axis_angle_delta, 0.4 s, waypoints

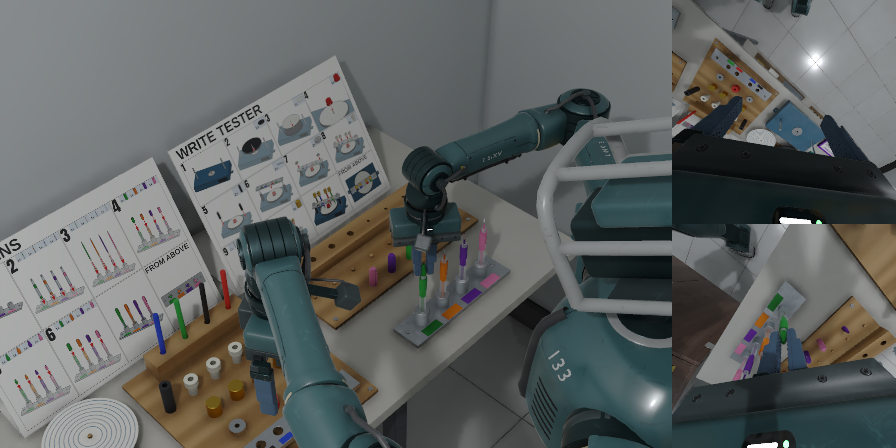R 361 -318 993, 0 0 -100, 93 38 0, 10. L 452 110 1203, 0 0 -100, 0 100 0, 110. Base. Camera 144 819 2134, 23 -71 -67, -96 -27 -4

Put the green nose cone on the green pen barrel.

right position: 0.0 0.0 -0.6; rotation: -0.07 0.20 0.98 0.1; gripper: 0.7
left position: 0.0 0.0 0.0
base: 0.0 0.0 0.0
